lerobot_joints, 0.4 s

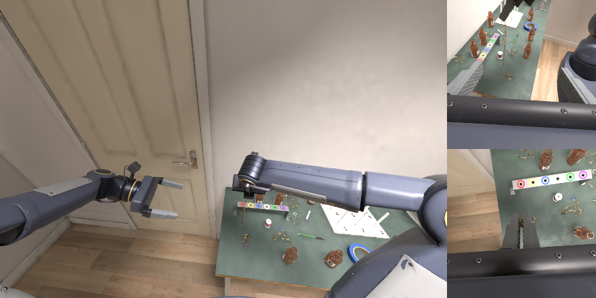R joints 11 15 47 112 126 -62 72, 440 -124 1132, 43 -9 -90, -22 -98 0, 4. L joints -1 9 -16 110 48 81 64, 379 129 1187, 0 -92 -40, -100 -3 7, 110. Torso joints 577. Base. Camera 60 -5 1608, 82 -5 -57, -6 -100 0
{"right_j1.pos": 10.5, "right_j2.pos": 15.5, "right_j3.pos": 47.0, "right_j4.pos": 112.1, "right_j5.pos": 125.6, "right_j6.pos": -61.8, "right_j7.pos": 72.0, "right_grip.pos": 4, "left_j1.pos": -1.4, "left_j2.pos": 8.9, "left_j3.pos": -15.9, "left_j4.pos": 109.8, "left_j5.pos": 47.6, "left_j6.pos": 81.0, "left_j7.pos": 63.7, "left_grip.pos": 100, "t1.pos": 576.6, "forward.pos": 0.0, "left.pos": 0.0, "turn_left.pos": 0.0}

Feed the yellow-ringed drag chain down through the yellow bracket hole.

{"right_j1.pos": 10.5, "right_j2.pos": 15.5, "right_j3.pos": 47.0, "right_j4.pos": 112.1, "right_j5.pos": 125.6, "right_j6.pos": -61.8, "right_j7.pos": 72.0, "right_grip.pos": 0, "left_j1.pos": -1.4, "left_j2.pos": 8.9, "left_j3.pos": -15.9, "left_j4.pos": 109.8, "left_j5.pos": 47.6, "left_j6.pos": 81.0, "left_j7.pos": 63.7, "left_grip.pos": 100, "t1.pos": 576.6, "forward.pos": -0.1, "left.pos": 0.0, "turn_left.pos": 0.0}
